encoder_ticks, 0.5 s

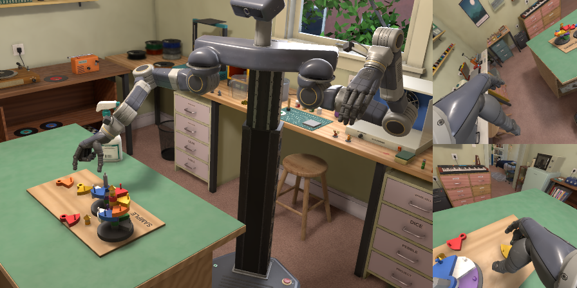R joints 104 80 -105 108 32 -57 114, 411 -535 124, 48 8 -88, 16 -99 0, 51, tips 15 2 124, 15 92 126, 7 44 74, -10 40 66, -21 39 60. L joints 72 88 -25 98 -83 115 -172, 372 339 437, 2 -5 -100, -92 38 -4, 96, tips 15 12 123, 21 -106 124, 4 -106 125, -13 -107 122, -28 -104 102. Torso joints 646. Base. Camera 1634 304 885, -87 -25 -42, -29 96 3
3232,2955,853,3274,2407,1394,3350,51,15,2,124,15,92,126,7,44,74,-10,40,66,-21,39,60,2864,3050,1765,3165,1106,3359,86,96,15,12,123,21,-106,124,4,-106,125,-13,-107,122,-28,-104,102,646,0,0,2048

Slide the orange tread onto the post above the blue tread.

3256,3037,741,3051,2554,1713,3217,52,15,2,124,15,93,126,7,44,74,-10,40,65,-21,39,60,2863,3051,1765,3163,1105,3359,86,96,15,12,123,21,-106,124,4,-106,125,-13,-107,122,-28,-104,102,646,0,0,2048
